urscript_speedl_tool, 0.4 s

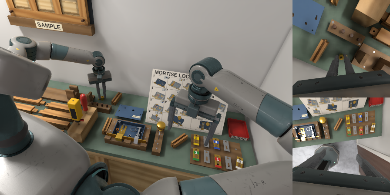R 178 536 457, 0 100 0, 88 0 -47, 128. L -237 777 940, 0 100 0, -92 0 -38, 20. Base. Camera 805, 3 64 77, 100 -5 0

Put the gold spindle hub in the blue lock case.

speedl(in_tool([0.000, 0.000, 0.000, 0.00, 0.00, 0.00]), a=5) # right
rq_move(0) # right
speedl(in_tool([0.002, -0.002, -0.097, 0.00, 0.00, -0.01]), a=5) # left
rq_move(229) # left
set_base([0.000, 0.000, 0.000])
